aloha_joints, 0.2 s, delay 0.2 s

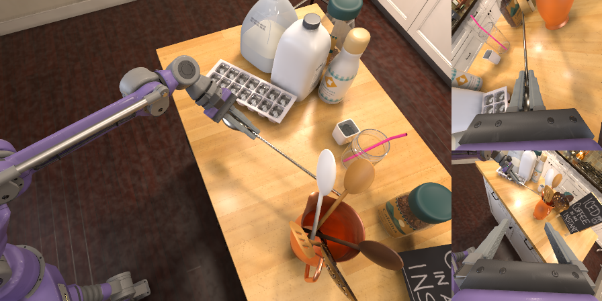R joints 31 -22 58 59 72 80, 364 -172 384, 62 54 -58, 75 -63 21, 80. L joints 20 35 91 55 67 74, 692 250 120, 56 -58 -60, -83 -45 -34, 7. Torso joints 291. Camera 503 -85 791, 14 42 -90, 94 -35 -2
[0.349, 0.610, 1.589, 0.969, 1.162, 1.289, 0.08, 0.543, -0.386, 1.007, 1.028, 1.256, 1.399, 1.00, 0.291]

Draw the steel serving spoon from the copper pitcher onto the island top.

[0.301, 0.617, 1.694, 0.940, 1.169, 1.604, 0.00, 0.544, -0.386, 1.008, 1.029, 1.258, 1.398, 1.00, 0.291]
